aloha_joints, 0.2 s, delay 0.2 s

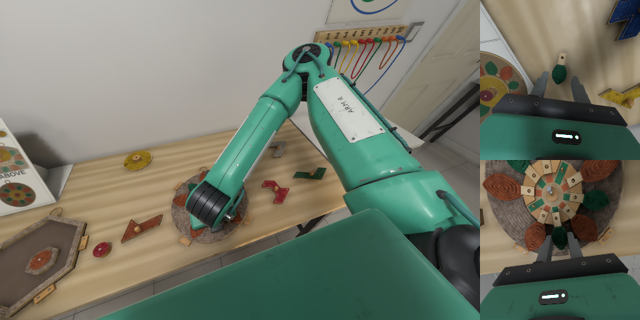R joints 103 11 -113 137 -108 75 129, 333 -14 844, 23 0 -97, 0 -100 0, 30. L joints 82 71 -89 44 96 -90 30, 527 787 845, -7 -10 -99, -84 54 0, 48. Torso joints 555. Base. Camera 128 -23 1343, 62 -22 -75, -33 -94 0
[1.431, 1.233, -1.546, 0.763, 1.676, -1.569, 0.519, 0.43, 1.789, 0.191, -1.969, 2.388, -1.888, 1.312, 2.248, 0.28, 0.555, 0.000, 0.000, 0.000]

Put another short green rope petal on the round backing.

[1.381, 1.204, -1.539, 0.710, 1.695, -1.533, 0.503, 0.43, 1.767, 0.183, -1.991, 2.380, -1.921, 1.310, 2.257, 0.25, 0.555, 0.000, 0.000, 0.000]
